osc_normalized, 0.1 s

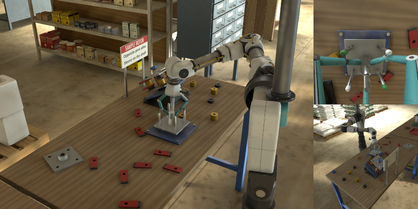R 462 -427 64, 3 3 -100, 71 70 5, 29, tips 0 -20 167, 17 11 167, -19 12 167. Base. Camera 44 1062 988, 28 -83 -48, -95 -31 -1

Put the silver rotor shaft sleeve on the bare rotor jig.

[0.001, 0.006, 0.122, 0.000, 0.000, 0.000, 0.59, 0.000, -0.026, 0.000, 0.022, 0.011, 0.001, -0.019, 0.012, 0.004, 0.000, 0.000, 0.000]
